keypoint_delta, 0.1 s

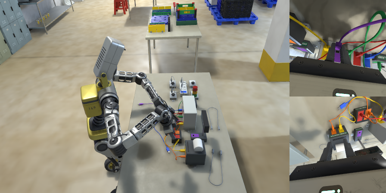R 105 969 893, 32 94 9, 2 -10 99, 34. L 167 1162 1215, 63 78 -5, 8 0 100, 16. Base. Camera 1208, -4 60 80, 100 7 0

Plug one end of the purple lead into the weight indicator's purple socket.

R500500500 L504499502499500485502500516
